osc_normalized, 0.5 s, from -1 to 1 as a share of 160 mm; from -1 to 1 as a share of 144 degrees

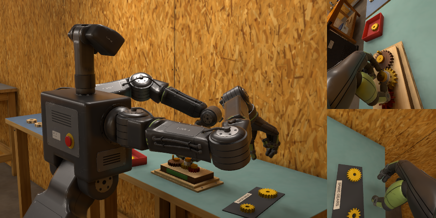R 426 -397 1039, 4 -2 -100, 94 -35 4, 42, tips 16 19 124, 24 75 125, 7 75 125, -10 40 66, -21 39 60. L 438 -53 927, -1 -1 -100, 23 -97 0, 17, tips 17 -24 107, 17 -70 108, 6 -43 74, -10 -41 66, -22 -40 59. Base. Camera -696 -1158 1453, 66 72 -20, 74 -67 0

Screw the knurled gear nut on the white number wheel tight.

[0.000, 0.002, 0.000, 0.000, 0.000, 0.000, 0.13, 0.000, 0.000, 0.000, 0.000, 0.000, 0.000, 0.000, 0.000, 0.000, 0.000, 0.000, 0.000, 0.000, 0.000, 0.000, 0.011, 0.003, -0.007, 0.000, 0.000, 0.000, 0.80, 0.000, -0.031, 0.000, 0.001, 0.040, -0.001, 0.000, 0.000, 0.000, 0.000, 0.000, 0.000, 0.000, 0.000, 0.000, 0.000, 0.000, 0.000]
